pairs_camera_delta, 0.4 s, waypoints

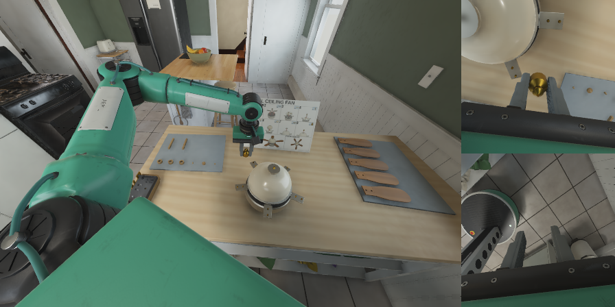R 581 406 126, 1 70 71, 86 36 -37, 38. L 64 -3 640, 0 70 71, -100 -3 2, 25. Base. Head 30 45. Camera 678, 0 -71 -71

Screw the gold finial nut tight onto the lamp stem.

R: position x=+1 y=+0 z=+0 | L: position x=+79 y=+13 z=-60 rotation rx=-0.2 ry=-24.8 rz=-25.1 grip=-25 | base forward=+0 left=+0 turn_left=+0.0
